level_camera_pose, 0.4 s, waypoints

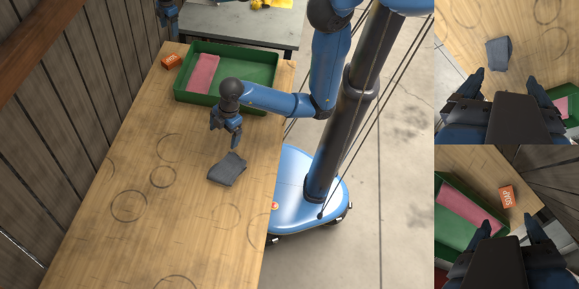R -214 1018 1383, 0 100 0, -64 0 76, 74. L 20 1016 785, -9 100 -1, -67 -5 74, 94. Base. Camera 1222, 0 81 59, 100 0 0
R447754596500600500436500576074 L505754446491600499433495574094 B500500500

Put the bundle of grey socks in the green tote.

R444753595500600500431500572074 L507753440490599497427495568094
